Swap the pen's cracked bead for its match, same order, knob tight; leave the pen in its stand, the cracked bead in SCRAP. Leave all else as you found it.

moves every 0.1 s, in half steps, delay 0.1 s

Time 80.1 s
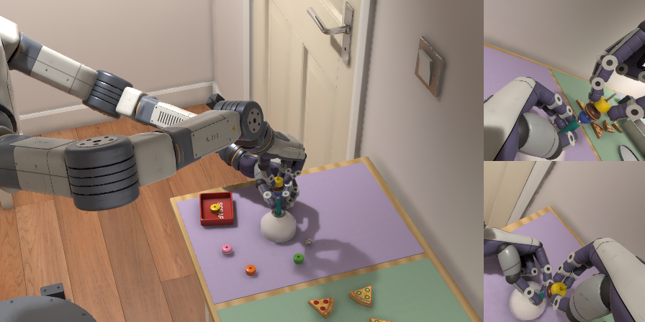C539 R516756550500600500582500557014t515532624i524560626m506561626r490543556l478542551e449685472 L517773552510521403400500490007t515465625i524444626m506443625r490457556l478458551e420768642

hold
hold
Rt500504499i500498499m500497499
R500498500t499500500i500499500m500499500
Rt500498500i500502500m500502500
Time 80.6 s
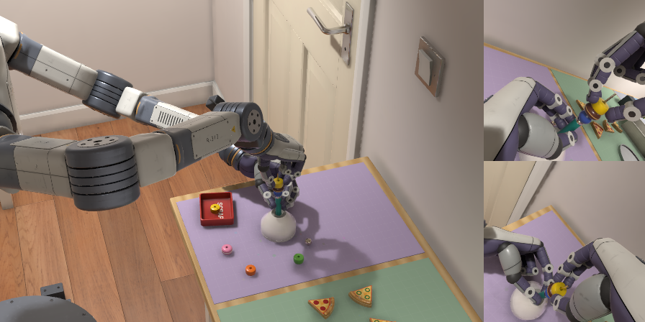C539 R516756550500600500582500557014t515531624i524560626m506561626r490543556l478542551e449685472 L517773552510521403400500490007t515465625i524444626m506443625r490457556l478458551e420768642

R500496500t500496500i500505500m500505500
R500484500t500490499i500512499m500512499r500499502l500499501e496502495
R500470500t500491500i500512500r500499504l500498504
R496456499t500494500i500508500l500499503
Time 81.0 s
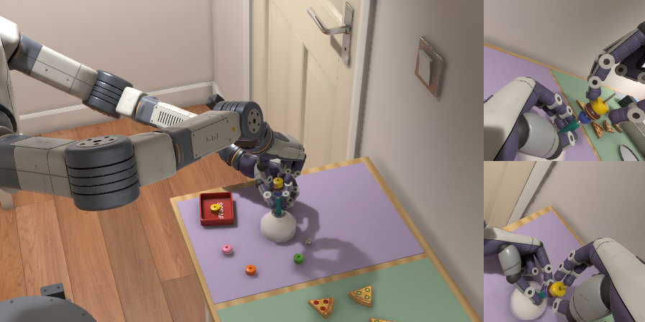C539 R516755550500600500582500557024t515526624i524565625m506566626r490542557l478541551e449685472 L517773552510521403400500490007t515465625i524444626m506443625r490457556l478458551e420768642

R487452500m500502500r500499506l501499505
R467462502l501499504
R447482504500502500500r500499505l501499504
R432514496500504500500r500500502
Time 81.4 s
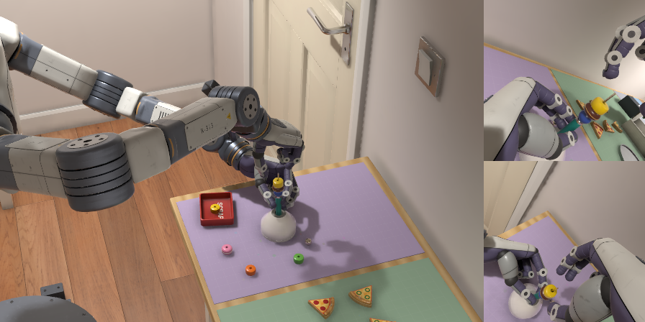C539 R514747550500600500582500557038t515520624i524573625m506573625r490541563l478539557e446683470 L517773552510521403400500490007t515465625i524444626m506443625r490457556l478458551e420769642

R432542483500506500500r500500502
R443572469
R455590461501506502500e483548457
R461602455e486558460
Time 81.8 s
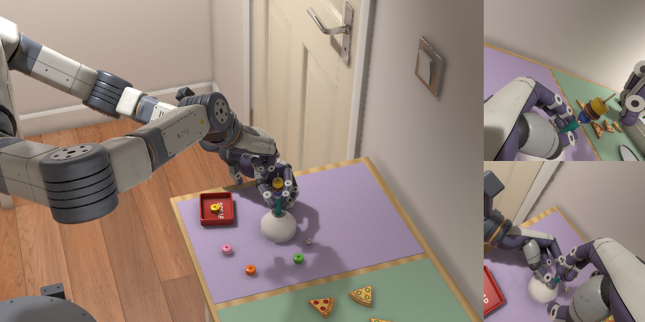C539 R501753548501600500584499555038t515520624i524573625m506573625r490540566l479539559e442685464 L517773552510521403400500490007t515465625i524444626m506443625r490457556l478458551e420769642

R464602457500506500500e487562464
R466598458500506500500
R469590461
R477570467500504500500e490522486
